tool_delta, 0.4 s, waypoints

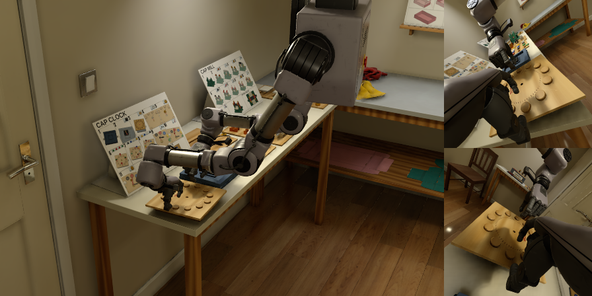R -89 976 1801, -7 99 -15, -54 -17 -83, 29, tips 15 16 108, 24 77 110, 5 43 74, -11 40 66, -27 38 59. L -163 976 1642, 8 98 16, -29 17 -94, 29, tips 16 -16 109, 24 -77 110, 5 -43 74, -11 -40 66, -27 -38 59. Base. Camera 1037, 0 42 91, 100 0 0

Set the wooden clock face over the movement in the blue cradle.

R501496528500500500501t500501500i500500500m500500499r500500500l500500499 L501506527t500500500i500500500m500500499r500500499l500500500 B500500500
